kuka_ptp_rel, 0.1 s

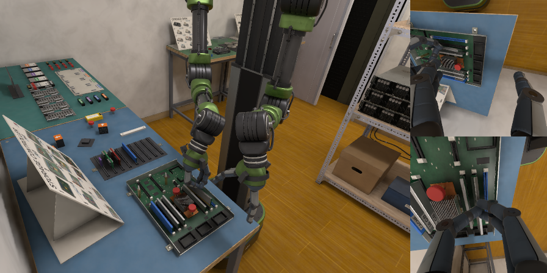R joints -51 17 76 -29 -70 -116, 447 183 64, -5 11 -99, -99 9 6, 0, tips 0 -3 142, 12 5 145, -12 6 145. L joints 19 0 113 -19 -95 -118, 461 345 146, 10 -27 -96, 14 96 -26, 126, tips 0 75 145, 12 -74 146, -12 -74 146. Torso joints 752. Base. Camera 908 609 702, -62 -55 -57, -70 71 7

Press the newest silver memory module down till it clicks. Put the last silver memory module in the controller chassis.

R: PTP_REL {A1 0.73, A2 0.65, A3 -0.92, A4 1.78, A5 -0.25, A6 -0.93}
